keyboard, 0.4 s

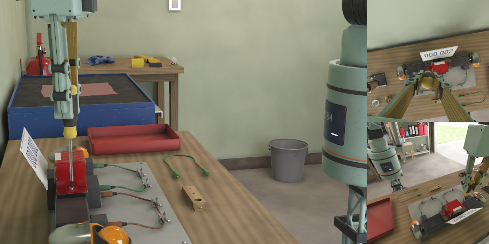R -217 201 986, 0 100 0, 8 0 100, 32. Camera 434, 0 23 97, 100 0 0

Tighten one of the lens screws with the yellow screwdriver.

> w2 e35 x32
